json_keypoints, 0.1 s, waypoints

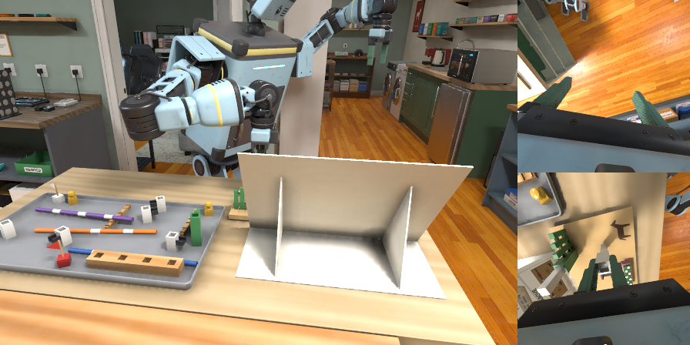R 357 -278 976, 0 0 -100, -57 82 0, 22. L 347 430 1230, 0 0 -100, 0 100 0, 110. Base. Camera 943 -937 1339, -62 68 -40, 74 67 1
{"right": {"points": [357.0, -278.1, 1096.0, 368.8, -295.7, 976.0, 344.6, -261.1, 976.0]}, "left": {"points": [346.6, 430.1, 1350.1, 346.5, 495.1, 1230.1, 346.6, 365.1, 1230.1]}, "base": [0.0, 0.0, 0.000]}

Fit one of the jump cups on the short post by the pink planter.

{"right": {"points": [357.1, -277.5, 1066.0, 362.5, -286.7, 946.0, 350.9, -270.1, 945.9]}, "left": {"points": [347.3, 429.2, 1349.1, 347.4, 494.3, 1229.1, 347.4, 364.3, 1229.1]}, "base": [0.4, 0.4, 0.000]}
